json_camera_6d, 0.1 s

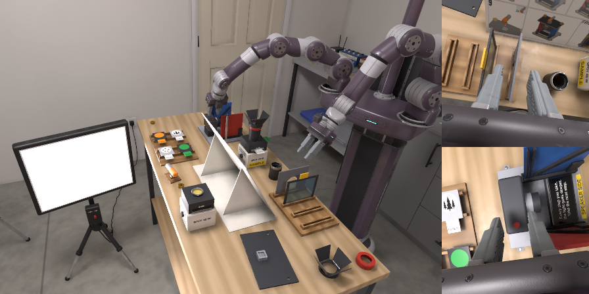R -38 -177 1523, -20 55 81, 93 -16 33, 36. L 317 25 1144, -57 79 23, -38 -50 78, 36. Base. Camera 810, 4 -85 -53
{"right": {"position": [-0.038, -0.177, 1.523], "rotation": [-0.314, -0.822, 0.476, 0.929, -0.162, 0.333], "gripper": 0.036}, "left": {"position": [0.317, 0.025, 1.144], "rotation": [-0.731, -0.355, -0.583, -0.382, -0.496, 0.780], "gripper": 0.036}, "base": [0.000, 0.000, 0.000]}

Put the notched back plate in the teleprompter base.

{"right": {"position": [-0.038, -0.176, 1.523], "rotation": [-0.314, -0.822, 0.475, 0.929, -0.162, 0.333], "gripper": 0.036}, "left": {"position": [0.316, 0.029, 1.146], "rotation": [-0.731, -0.354, -0.583, -0.382, -0.496, 0.780], "gripper": 0.036}, "base": [0.000, 0.000, 0.000]}
